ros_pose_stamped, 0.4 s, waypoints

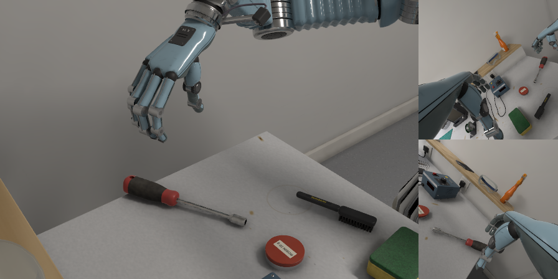R 708 -215 136, -5 3 -100, 97 25 -5, 85, tips 16 37 127, 25 138 127, 6 138 127, -11 139 122, -27 142 106. L 505 146 287, 0 0 -100, -100 0 0, 108, tips 16 -23 126, 25 -155 127, 6 -155 127, -11 -156 122, -28 -156 103. Camera 1072 375 547, -49 -68 -55, -80 60 -2
right_pose: {position: {x: 0.7081, y: -0.2153, z: 0.1358}, orientation: {x: -0.611, y: -0.791, z: 0.006, w: 0.030}}
right_gripper: {position: 0.0848}
right_thumb: {thumb_x: 0.0160, thumb_y: 0.0369, thumb_z: 0.1271}
right_index: {index_x: 0.0248, index_y: 0.1381, index_z: 0.1273}
right_middle: {middle_x: 0.0064, middle_y: 0.1383, middle_z: 0.1272}
right_ring: {ring_x: -0.0113, ring_y: 0.1388, ring_z: 0.1224}
right_little: {little_x: -0.0274, little_y: 0.1417, little_z: 0.1062}
left_pose: {position: {x: 0.5054, y: 0.1465, z: 0.2875}, orientation: {x: -0.707, y: 0.707, z: 0.000, w: 0.001}}
left_gripper: {position: 0.1080}
left_thumb: {thumb_x: 0.0161, thumb_y: -0.0228, thumb_z: 0.1263}
left_index: {index_x: 0.0249, index_y: -0.1552, index_z: 0.1273}
left_middle: {middle_x: 0.0065, middle_y: -0.1552, middle_z: 0.1273}
left_ring: {ring_x: -0.0113, ring_y: -0.1559, ring_z: 0.1224}
left_little: {little_x: -0.0279, little_y: -0.1558, little_z: 0.1031}

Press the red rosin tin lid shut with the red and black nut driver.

right_pose: {position: {x: 0.7710, y: -0.2089, z: 0.0655}, orientation: {x: -0.505, y: -0.862, z: 0.001, w: 0.050}}
right_gripper: {position: 0.0819}
right_thumb: {thumb_x: 0.0161, thumb_y: 0.0398, thumb_z: 0.1270}
right_index: {index_x: 0.0248, index_y: 0.1386, index_z: 0.1273}
right_middle: {middle_x: 0.0064, middle_y: 0.1392, middle_z: 0.1272}
right_ring: {ring_x: -0.0114, ring_y: 0.1385, ring_z: 0.1224}
right_little: {little_x: -0.0275, little_y: 0.1415, little_z: 0.1057}
left_pose: {position: {x: 0.5054, y: 0.1464, z: 0.2875}, orientation: {x: -0.707, y: 0.708, z: 0.000, w: 0.000}}
